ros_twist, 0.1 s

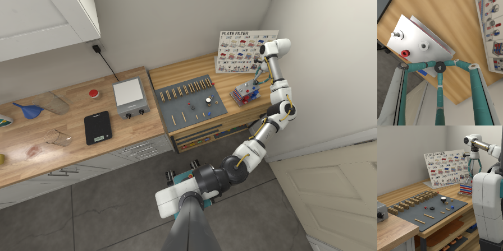R 515 -732 116, 0 0 -100, 26 -96 -1, 25, tips 0 -19 198, 16 9 199, -16 10 199. Base. Camera 71 -33 973, 33 -12 -93, -36 -93 -1

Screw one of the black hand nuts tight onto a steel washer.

twist: {linear: {x: 0.000, y: 0.000, z: 0.000}, angular: {x: 0.01, y: 0.01, z: -0.97}}
gripper: {position: 0.010}
thumb: {thumb_x: 0.000, thumb_y: 0.028, thumb_z: -0.008}
index: {index_x: -0.026, index_y: -0.018, index_z: -0.015}
middle: {middle_x: 0.028, middle_y: -0.015, middle_z: -0.020}
cmd_vel: {linear: {x: 0.000, y: 0.000}, angular: {z: 0.00}}
